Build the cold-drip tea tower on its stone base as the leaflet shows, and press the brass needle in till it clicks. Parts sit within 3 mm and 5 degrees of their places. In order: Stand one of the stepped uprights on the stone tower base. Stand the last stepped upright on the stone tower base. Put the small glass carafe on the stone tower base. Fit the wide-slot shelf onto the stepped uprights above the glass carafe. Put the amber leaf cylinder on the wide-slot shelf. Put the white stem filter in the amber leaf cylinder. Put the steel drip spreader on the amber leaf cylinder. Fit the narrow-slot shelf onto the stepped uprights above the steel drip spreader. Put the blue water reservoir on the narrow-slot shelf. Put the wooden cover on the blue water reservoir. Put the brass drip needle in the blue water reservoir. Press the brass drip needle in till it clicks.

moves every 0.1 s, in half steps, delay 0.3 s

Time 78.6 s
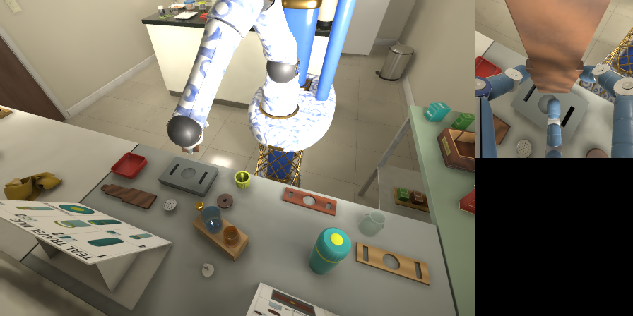C547 R453614389479565573585549481055t500460647i535522647m477513644e508519387

R472512504505462495500
R472512504503464495500
R474514504503462495500
R474516504503462495500
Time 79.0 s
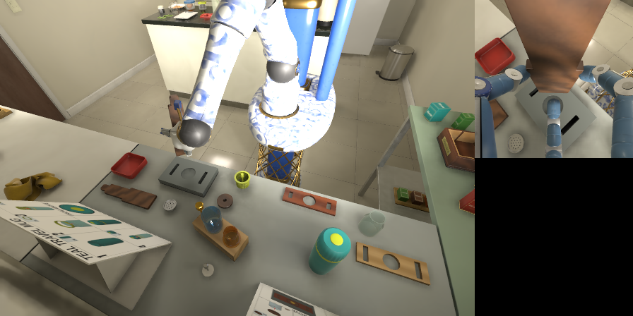C547 R446617390461563567589545509055t500460647i535522647m477513644e508519388

R474520504503462495500
R474520504501462496500
R476522503501462496500
R480524503501466496500
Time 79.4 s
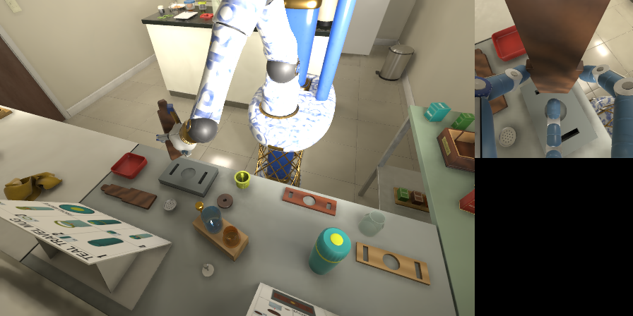C547 R439621390446563556584541535055t500460647i535522647m477513644e509517389

R488516502500480498500
hold
R500500502500498500500
hold
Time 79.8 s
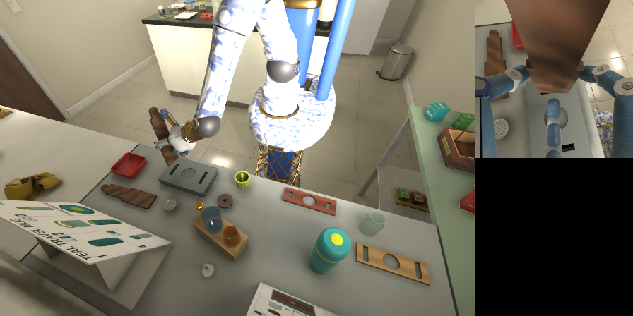C547 R434626390435564541573537558055t500460647i535522647m477513644e508517390

hold
R492512501500490498500
R488528504501478496500
R492534503501480496500
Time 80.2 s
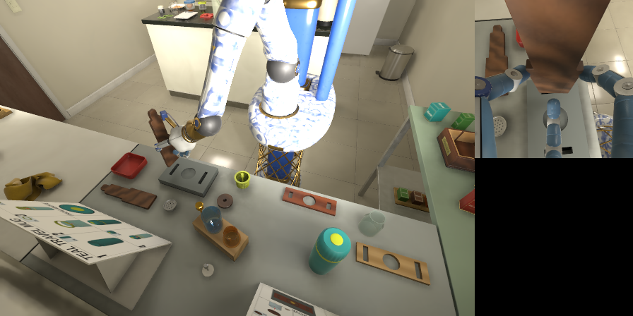C547 R433627391434565539571537560055t500460647i535522647m477513644e508517390

R498534502500486498500
R500520500
hold
hold
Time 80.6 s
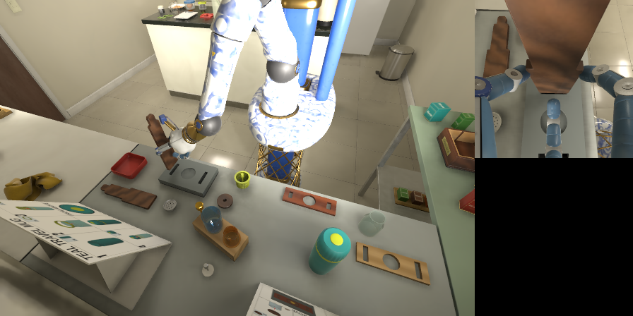C547 R431632391432566532565534568055t500460647i535522647m477513644e507518389

hold
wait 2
R500504502
R503508504498502502500
R503510504499504504500
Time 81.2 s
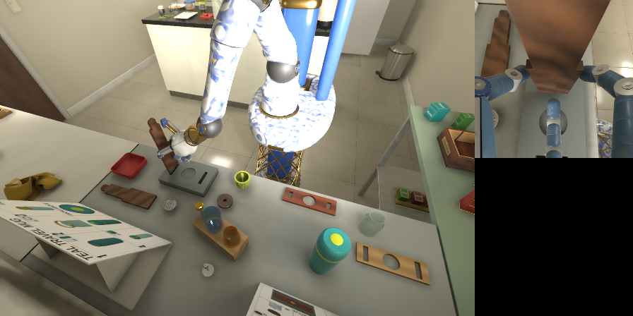C547 R431635391431566529563535570055t500460647i535522647m477513644e506520387

R502510502
R500510502498502502500
R500510502
R500510502500500502500
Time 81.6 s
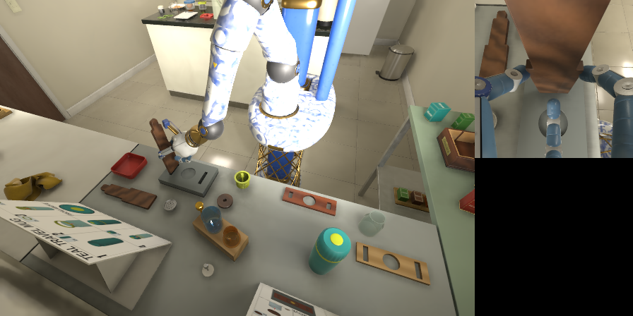C547 R432636391430565530563537568055t500460647i535522647m477513644e506521386

R500510500
R500510500
R502510500
R502510500
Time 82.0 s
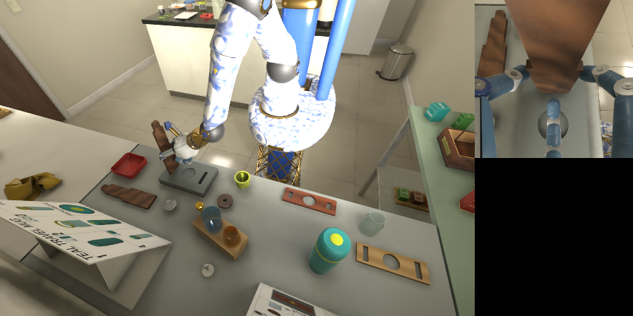C547 R431639391429564530563538568055t500460647i535522647m477513644e505523384

R500510500
R500510500
R500510500
R500510500e490506499
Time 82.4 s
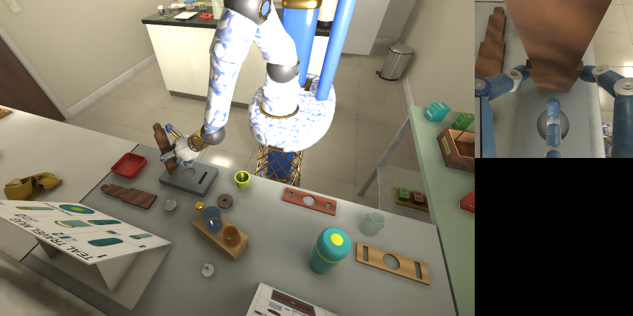C547 R432641391429564530563538568055t500460647i535522647m477513644e504525383

R500510502
R500510502
R500508500
R500498500
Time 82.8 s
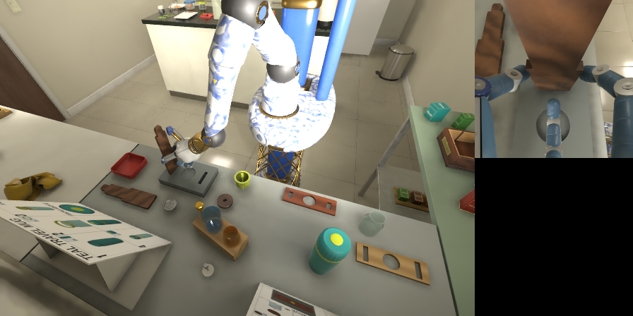C547 R432643391429564530563538568055t500460647i535522647m477513644e502527382

hold
hold
hold
hold
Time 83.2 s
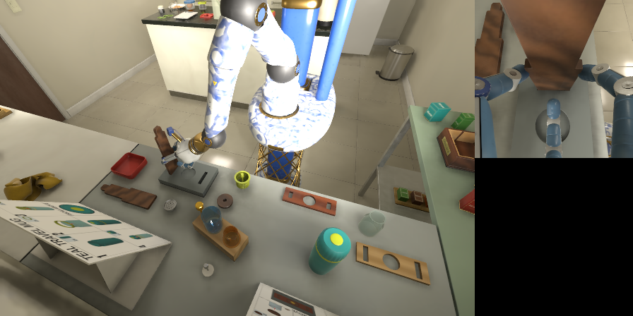C547 R432644391429564530563538568056t500459647i535520646m477513644e502527381

hold
Rt499509498i492492498
Rt500503499i497496499
Rt500499500i501500500
Rm499501500
Rt500498500i502500500m498501500
Rt500498500i502500500m497502500
Rt500495500i505502500m494504501
Rt500494500i505503500m487508502
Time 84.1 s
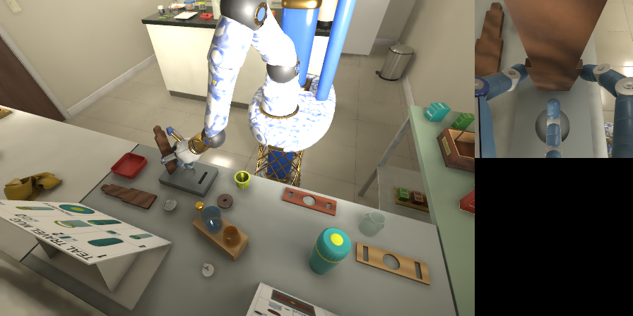C547 R432644392429564530563538568058t500457647i536522647m477513644e502527381

Rt500496500i503502500m487508502
Rt500501500i501500500m490506502
Ri499499500m494503501
hold
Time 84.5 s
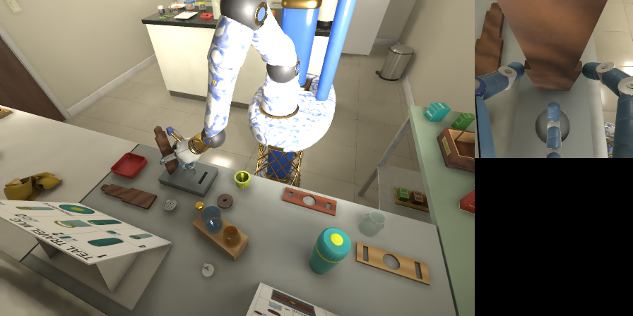C547 R432644392429564530563538568072t500452647i541524647m468518645e502527381

hold
R515486494t500498500i501501500m497502500
R530472486t500492500i507504500m493504500
R539462476494496499500t500491500i508505500m491505500
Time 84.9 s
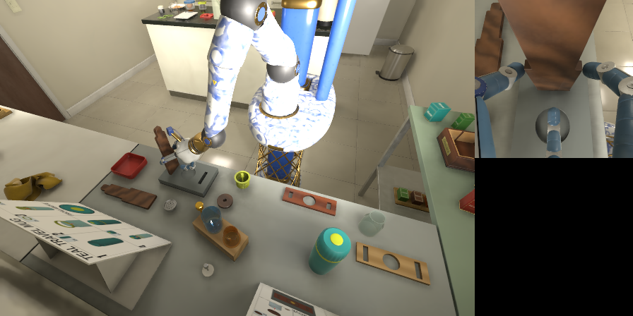C547 R432644392429564530563538568076t500453647i540523647m461523647e502527381

R536460467486492500500
R523464450478488501500
R509472434472482500500
R493474424471478498500
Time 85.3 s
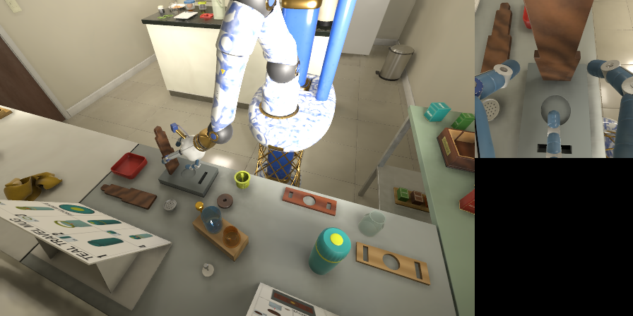C547 R438638387429565526561540568091t500446647i546527647m454527647e507522384

R481476424473476498500
R464478430477474495500
R449480441482470490500
R433484455492468485500
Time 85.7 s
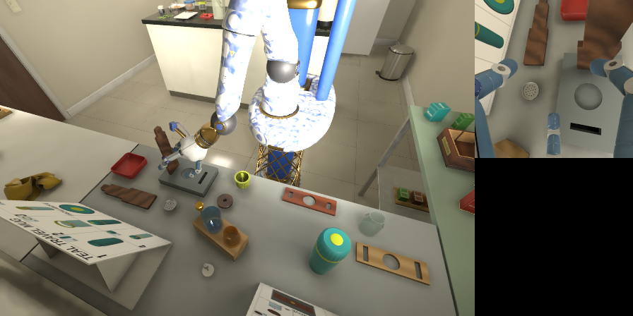C547 R438632372427568503552554567095t500444647i548528647m451528647e511515391

R421488469499468482500
R417496482507472481500
R416504492513474480500
R421512495517476477500
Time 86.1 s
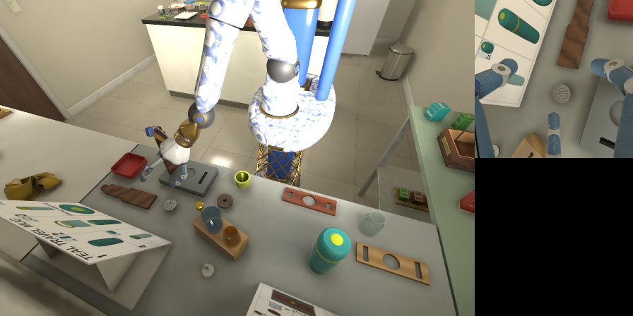C547 R429629360433572483543557570096t500444647i548528647m451528647e505514396

R425516501519480475500
R430522508519482475500
R436530517519484475500
R439536523518484473500
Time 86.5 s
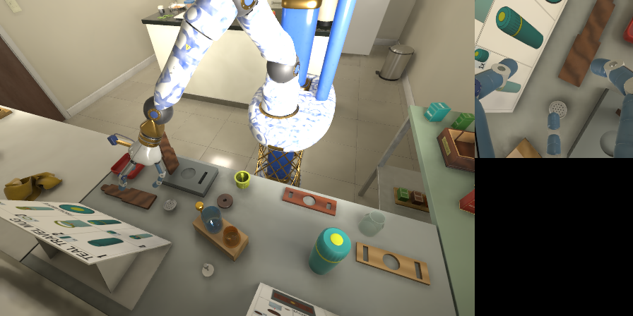C547 R410631357452585479536541584096t500444647i548528647m451528647e498521391

R441542527518486473500
R446548530516488473500e426602503
R452552531514490472500e423616513
R461552526512492474500e429622524
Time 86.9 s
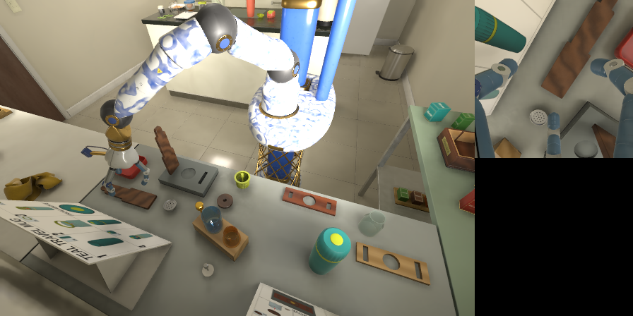C547 R396638362473595488532521592096t500444647i548528647m451528647e486537385

R471550520511492478500e439622537
R483546510506494485500
R493538505503496492500
R498520500
